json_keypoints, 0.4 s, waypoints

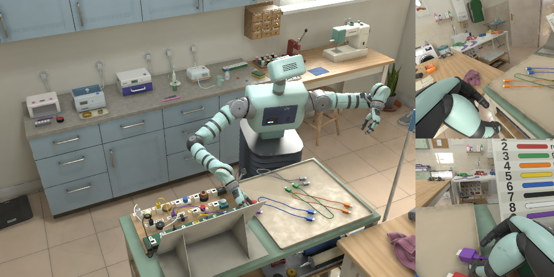R 640 -278 34, 19 69 -70, 96 -26 0, 16, tips 12 20 104, 13 59 105, 6 36 62. L 426 330 245, 0 -50 -87, -100 0 0, 16, tips 12 -20 105, 13 -59 105, 5 -37 62. Base. Camera 1976 -660 1320, -83 12 -55, 16 99 -2
{"right": {"points": [617.3, -360.7, 118.0, 623.1, -272.9, 34.4, 657.5, -282.3, 34.5], "thumb": [12.5, 19.6, 104.1], "index": [12.9, 59.3, 105.4], "middle": [5.7, 36.5, 62.0]}, "left": {"points": [425.7, 390.4, 348.4, 407.9, 330.3, 244.6, 443.7, 330.3, 244.6], "thumb": [12.4, -19.7, 104.7], "index": [12.8, -59.4, 105.2], "middle": [5.3, -36.8, 62.4]}, "base": [0.0, 0.0, 0.000]}

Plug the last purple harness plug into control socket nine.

{"right": {"points": [624.8, -344.9, 100.1, 629.9, -256.5, 17.1, 665.2, -266.0, 17.2], "thumb": [12.6, 19.6, 104.0], "index": [12.2, 59.9, 105.8], "middle": [5.7, 36.5, 62.1]}, "left": {"points": [425.3, 390.8, 348.5, 407.5, 330.8, 244.5, 443.3, 330.8, 244.6], "index": [12.2, -59.7, 105.1], "middle": [5.3, -36.1, 62.0]}}
